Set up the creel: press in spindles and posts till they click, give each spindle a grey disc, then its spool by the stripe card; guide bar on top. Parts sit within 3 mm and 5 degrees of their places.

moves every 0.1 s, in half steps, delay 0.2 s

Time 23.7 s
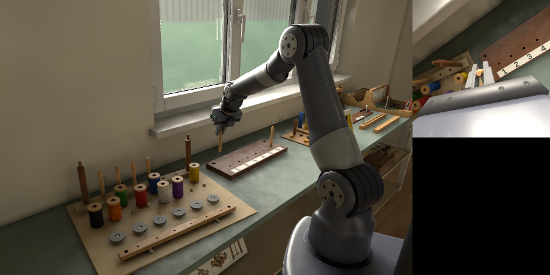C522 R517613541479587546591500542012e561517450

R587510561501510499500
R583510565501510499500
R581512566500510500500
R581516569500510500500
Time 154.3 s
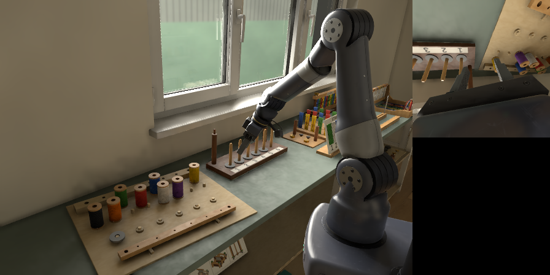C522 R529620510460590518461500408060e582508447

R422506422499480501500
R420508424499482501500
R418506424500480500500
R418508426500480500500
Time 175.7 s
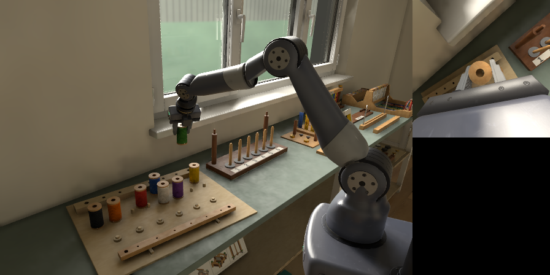C522 R480606529487587548596499527041e552523455

R605498547500522500500
R603502543500522500500
R603504540500520500500
R599510536501516499500
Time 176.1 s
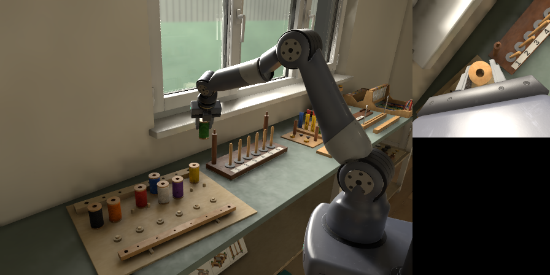C522 R502606539495587550599500510041e562519457

R592516531501514499500
R567522522500510500500
R539526513500506500500
R520530503
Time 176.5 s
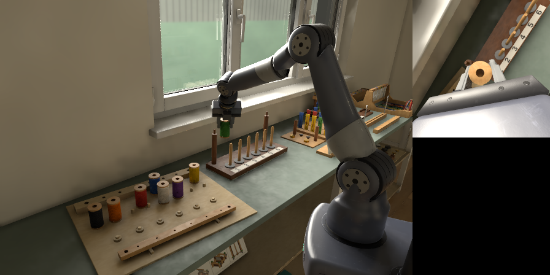C522 R523609547501587550600499498041e568517460

R506526500
R501516499
hold
hold
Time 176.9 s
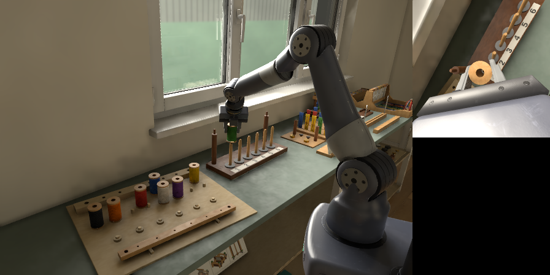C522 R526615548503587550600499496041e568518462

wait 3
R499498499
hold
hold
R501498499
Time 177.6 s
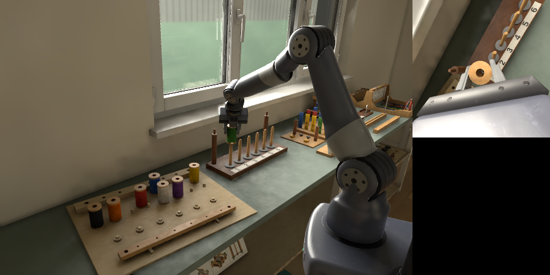C522 R526615548502586550600499497041e568519462

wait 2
R501506499
R501518499
R500534500
R500546500
R501564499
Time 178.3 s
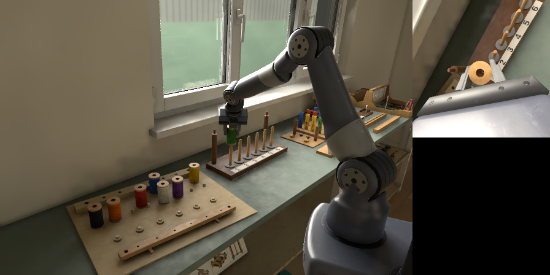C522 R526618548502586550600499496041e566520463

R501578499
R501576499
R500560500
R501540499
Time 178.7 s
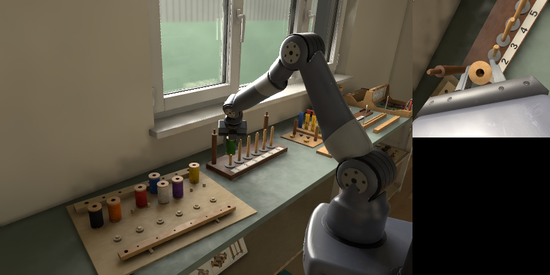C522 R526633548503586550600499496041e562526469

R501524499500500500510
R501512499500500500508
hold
hold
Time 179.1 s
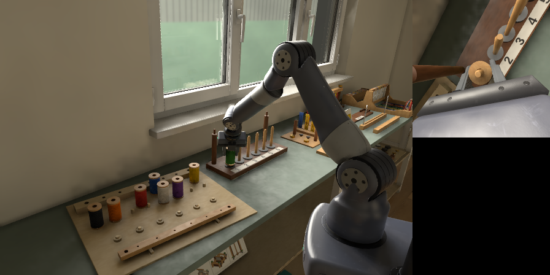C522 R526642548503586550600499497047e559530472

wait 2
R502484493
R502468484
R501458477
R498454477
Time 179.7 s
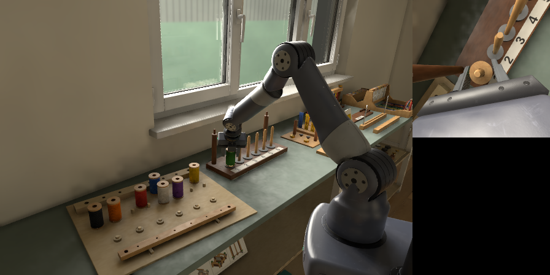C522 R526640547503586550600499496049e561527470

R495456474
R487458468497502500500
R466464455494504500500
R445472442493506501508
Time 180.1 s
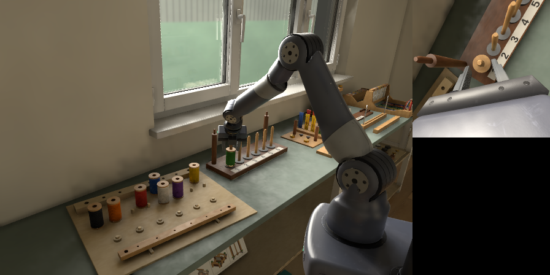C522 R525630542503587550600499496049e563522463

R433482434490508501500
R426486432487508501500
R423492432487508501500
R422496431487510501500
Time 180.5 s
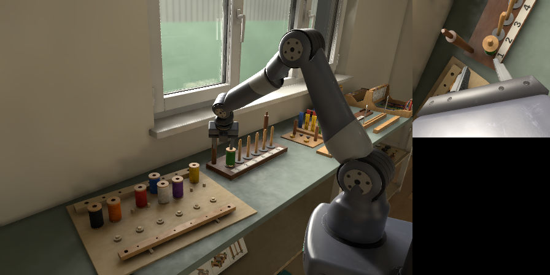C522 R512625529505590544600499491057e558521457

R423498432486510502500
R422498434484510504500
R422502434486510502500
R422504434487510504500
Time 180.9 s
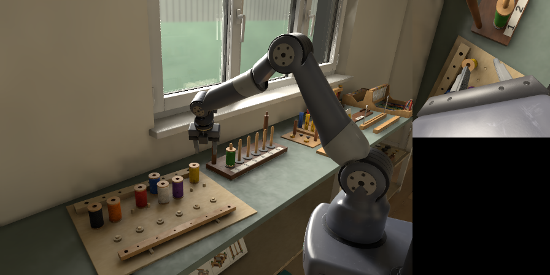C522 R495624514506594534599499484057e549525453

R422508434487510504500
R420510435487508504500
R421516437487508504500
R428520441490508504500
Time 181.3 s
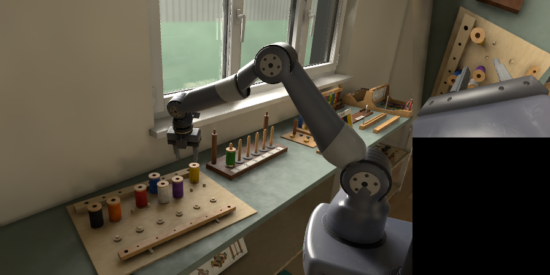C522 R477625499507597524597499477057e539532450

R442528453493506504500
R461532468
R481534485499500501500
R496530496499500501500
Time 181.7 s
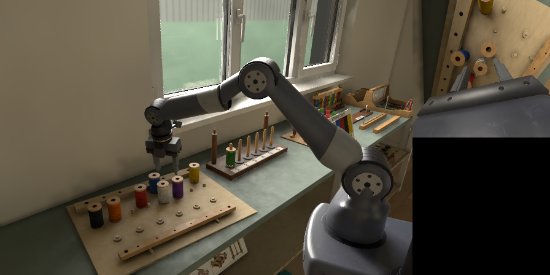C522 R462631488506598518596499472057e530541448

R501518501
hold
R503498500
hold
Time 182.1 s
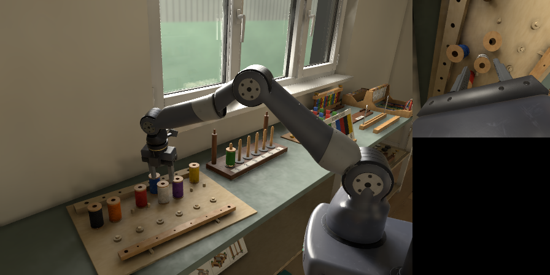C522 R460636487505598517596500472057e529543448

R503500500
R501514501
R501530501
R503542500
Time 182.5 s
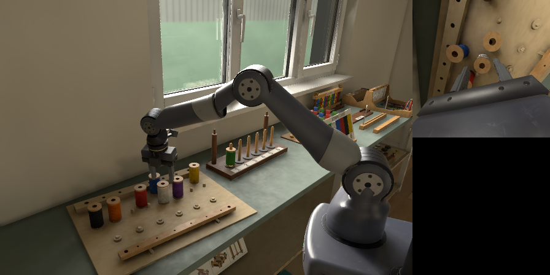C522 R460637487505598517596500472057e528543448

R503546500
R501540499
R501532499500500500460
R501518501500500500460
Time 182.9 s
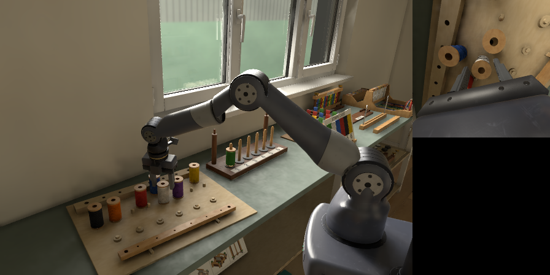C522 R460646487505598517596500472057e526548449

R501506501500500500460
R503500500500500500460
R503500500500500500490
R503500500500500500490
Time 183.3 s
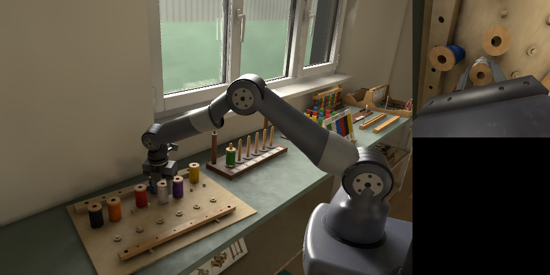C522 R460650487506598517596500472041e525549449

R503498500500500500490
R503488500
R501472499
R500454500
R501440501
R505424506497498500500
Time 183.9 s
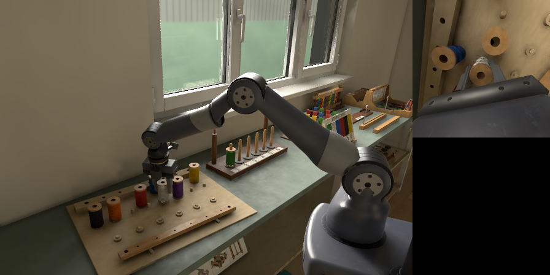C522 R461646487506598517596499472041e527547449

R508408512
R511400520496498501500
R516400529
R523406539496498501500
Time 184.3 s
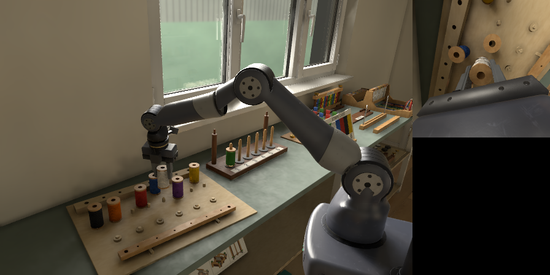C522 R461628489505599516596499473041e532539449

R530412546494498503500
R536418556493498501500
R543426561493498501500
R549438567494496503500
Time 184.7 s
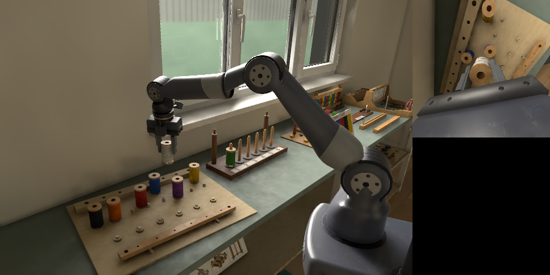C522 R467608498503599512597500474041e539533453

R556446571496496501500
R561456571497498500500
R567464572497498500500
R573474572500496500500
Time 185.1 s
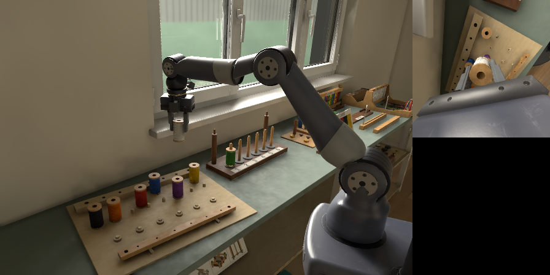C522 R477596512502600508597500477041e546531459

R575482572
R577490570504498499500
R581496569504496499500
R584504566506496497500
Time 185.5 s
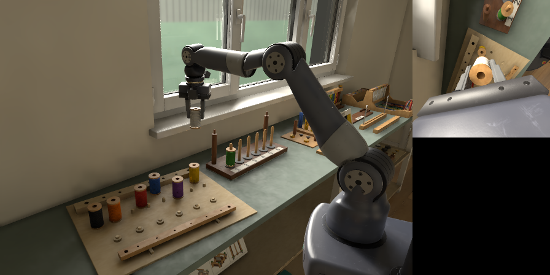C522 R493591528502600507598500479041e554528465

R586510562507498499500
R586518557507498499500
R589524554507498499500
R586534548507498499500
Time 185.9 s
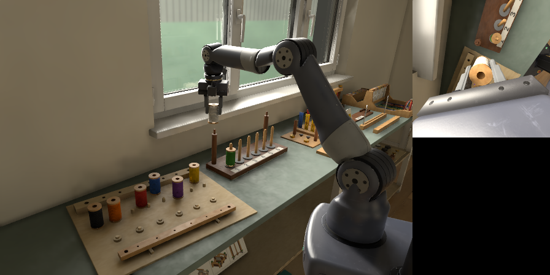C522 R511593542502599512598500481041e563526469

R582542544506498497500
R574554535504498499500
R563560526503498500500
R542558516
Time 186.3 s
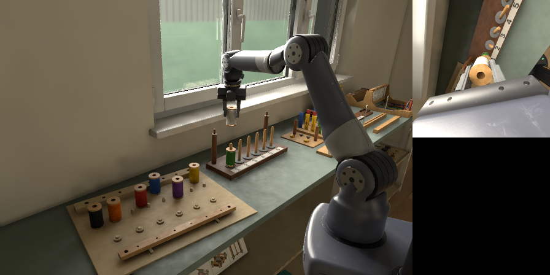C522 R529601553503599516599500483041e570525472

R520548506
R506536500
R503524497
R500512497
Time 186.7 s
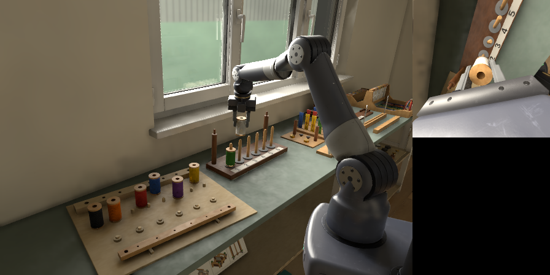C522 R537613556503599517599500484041e571526475

hold
hold
R501498499
R501500499
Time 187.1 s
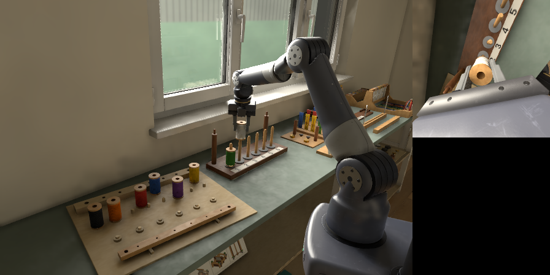C522 R537616556503599517599500483041e571527476

R501508499
R500518497501498499500
R500532497
R500546500
R500564500
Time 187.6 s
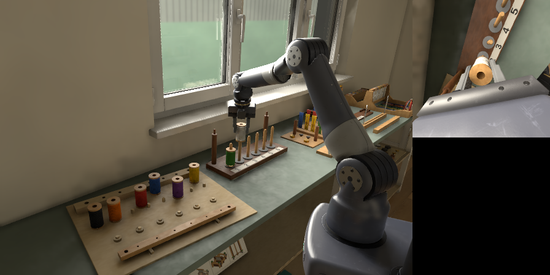C522 R537620556504598517599499484041e570528477

R501578499
R501574499
R501560499
R501540499
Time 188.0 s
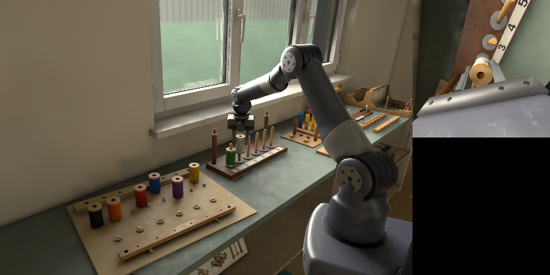C522 R537636556504598517599499484041e568534482

R501520499501500501510
R501508499501500501508
R501502499
hold
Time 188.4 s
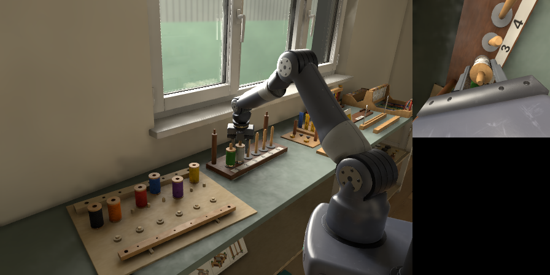C522 R537642556503598518599500484049e567536483

hold
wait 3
R500482497
R499464493
R499452490
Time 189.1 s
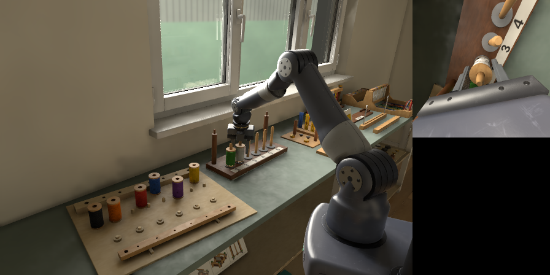C522 R537642556503598518599500484049e567535483

R499450490
R496446490500498500500
R489444485500496500500
R473442474500490500500
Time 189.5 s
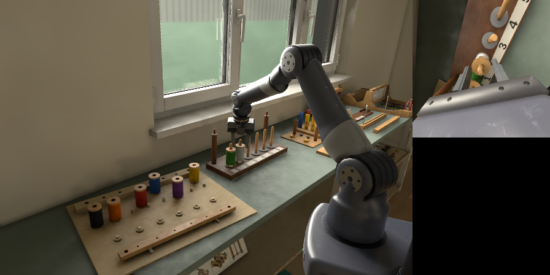C522 R536632554503598518599500484049e568530478

R450444462499486499500
R431454452499482499500
R421466448500478500508
R416474445499476501500
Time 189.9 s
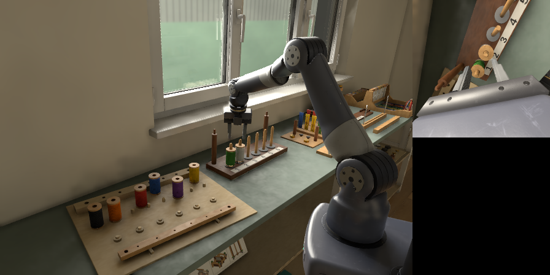C522 R528620548502598518600499493049e566525471

R416482445499474501500
R413490445500472500500
R411492446500472500500
R413498445500472500500
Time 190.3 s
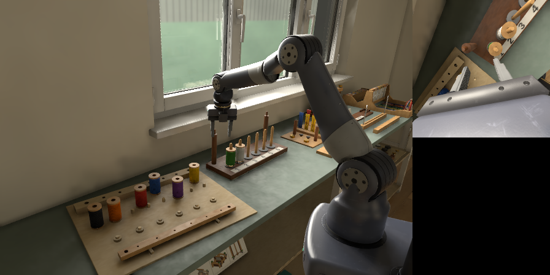C522 R509615536498598518599500512057e560525465

R411500446499470501500
R411502446499470501500
R411506446500470500500
R413510445501470501500
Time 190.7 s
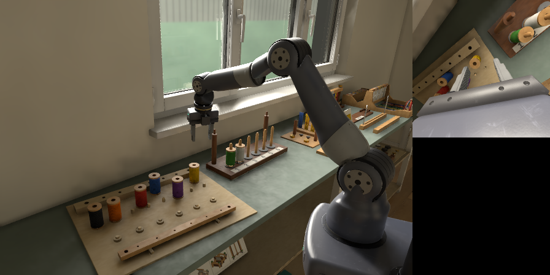C522 R489615525495599516594499534057e551528462

R414514446500472503500
R414518449499474501500
R414526449500476500500
R421536451500478500500
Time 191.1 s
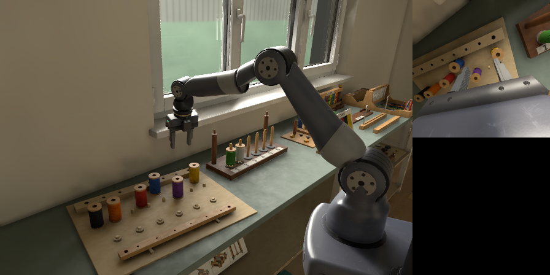C522 R470617513491598515585500553057e540535458

R428546455500480500500
R449554469499484501500
R469556482500490503500
R486546494500494503500
